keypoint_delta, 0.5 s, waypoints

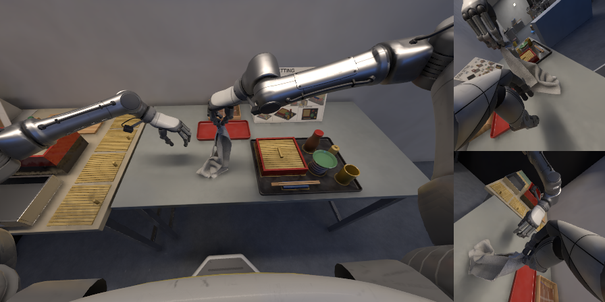R -22 380 455, -4 97 23, -99 -6 11, 1, tips 17 43 133, 25 60 135, 6 60 135, -11 54 131. L -209 499 458, 9 100 1, -99 9 -5, 44, tips 14 -21 134, 25 -81 136, 6 -81 135, -11 -82 131. Base. Head -3 50. Camera 1454, 0 77 64, 100 0 0

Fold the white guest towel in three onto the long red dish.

R488458521494500500503500499t501515495i498489496m500495498r500500500 L500500500500500499500500500t500500500i500501500m500500500r500500500 B500500500 E500500
